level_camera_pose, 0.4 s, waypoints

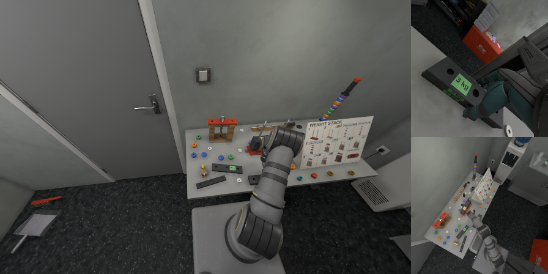R 348 759 353, 0 100 0, 0 0 -100, 62, tips 13 3 105, 18 80 107, 3 76 105. Base. Camera 789, 0 75 66, 100 0 0
R587690338500600500500500400062t500500500i500500500m500500500 B500500500

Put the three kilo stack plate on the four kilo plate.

R587691338500600500500500400059t500507500i500507498m500499500
